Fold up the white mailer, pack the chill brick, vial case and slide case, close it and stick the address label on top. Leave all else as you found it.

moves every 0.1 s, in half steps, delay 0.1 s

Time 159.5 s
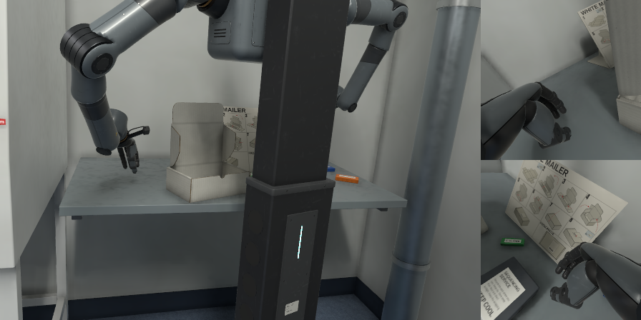C513 R575566644493594468447524581026t517525623i525568625m506567624r486568621e621444597 L416586576520596521524516404026t517474623i525432625m506432625r486432621e416496469

R502496492 L503496490
hold
hold
hold
hold
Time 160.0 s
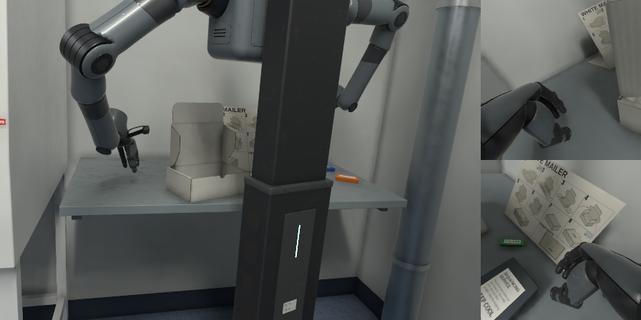C513 R575565643493595469446523581026t517525623i525568625m506567624r486568621e621444597 L416586574519596522524517404026t517474623i525432625m506432625r486432621e417496468

hold
hold
hold
hold
R499508510501514496500t500499500i500502500m500502500r500502500
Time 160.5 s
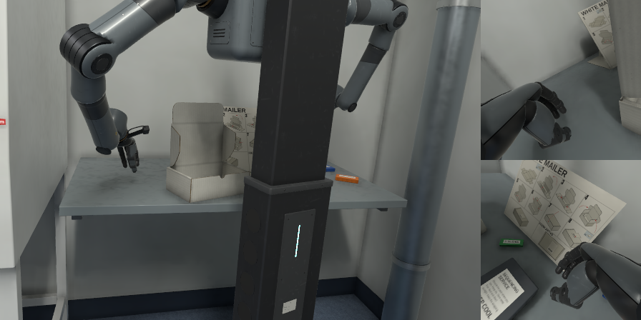C513 R575565643493595468446523581026t517525623i525568625m506567624r486568621e621444597 L416586575519596522524517404026t517474623i525432625m506432625r486432621e417496468

R498516522504530495500t500497500i500503500m500504500r500503500
R498518529504536493500
R501518527504536493500t500497500i500503500m500503500r500503500
R502514530504536493500
R503514532504536493500t500497500i500503500m500503500r500503500
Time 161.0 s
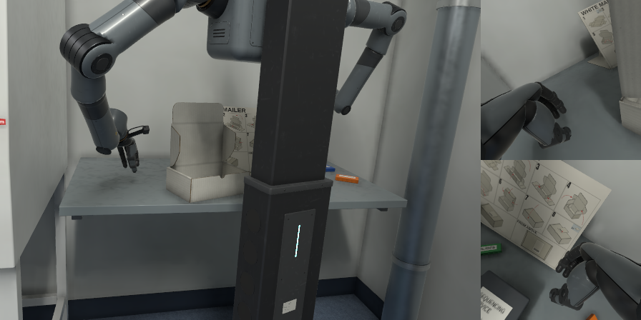C513 R575570650489596474475523594033t517522623i526572625m506572624r485572621e620448598 L416586575519596522524517404026t517474623i525432625m506432625r486432621e417496468

R508512538504536495500
R513510543504538495500t500497500i500503500m500503500r500503500
R518506547501538496500t500497500i500503500r500503500
R521502552501536496500t500497500i500503500m500502500
R526500555501536496500t500496501i500503500m500503501r500503500
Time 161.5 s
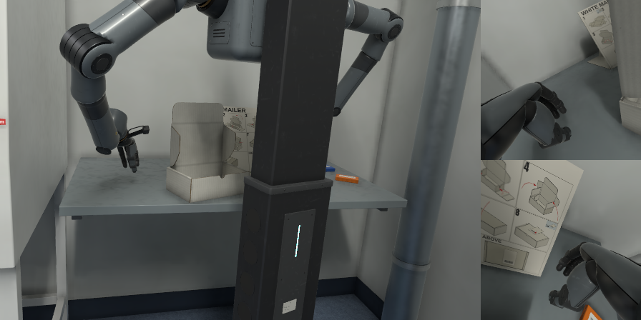C513 R578572661486597479506522597040t517519623i526575625m506575624r485576621e620452600 L416586575519596522524517404026t517474623i525432625m506432625r486432621e417496468

R531498561501536498500
R538494565499536498500t500496500i500503500m500504500r500504500
R542492566499536498500t500498500m500502500r500502500
R544492564501536498500t500496500i500505500m500504500r500504500
R545494561501536496500t500498500i500502500m500502500r500502500
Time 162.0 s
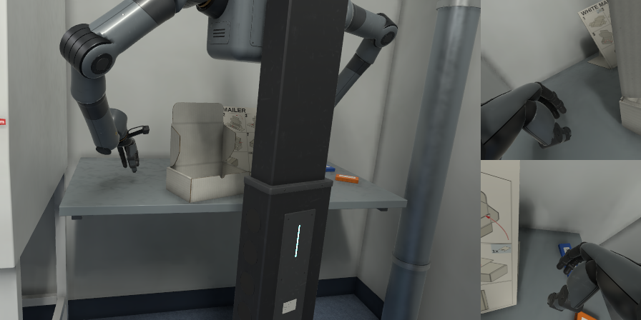C513 R589571679480597485542522588050t517513624i527580625m506580625r484580621e616457604 L416586575519596522524517404026t517474623i525432625m506432625r486432621e417496468

R543496554504536495500t500495500i500505500m500505500r500505500
R541502547506536493500t500498500i500502500m500502500r500502500
R537510538508536492500t500494500i501506500m500506500r499506500
R531514531510536493500t500498500i500502500m500502500r500502500e485536508
R526522526511534491500t500494500i501506500m500506500r499506500e484542506
